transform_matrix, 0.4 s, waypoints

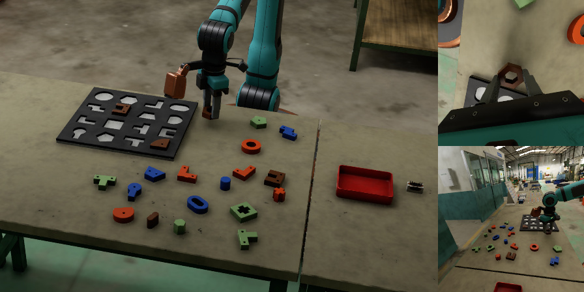R 544 -147 51, 1 0 -100, 87 48 1, 47. Camera 2238 -70 1040, -84 -2 -55, -7 100 6
matrix: -0.485 0.875 0.006 0.544 0.875 0.485 0.002 -0.147 -0.001 0.006 -1.000 0.051; gripper: 0.047

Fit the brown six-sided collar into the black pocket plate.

matrix: -0.690 0.724 0.001 0.497 0.724 0.690 -0.001 -0.301 -0.001 0.001 -1.000 0.074; gripper: 0.038
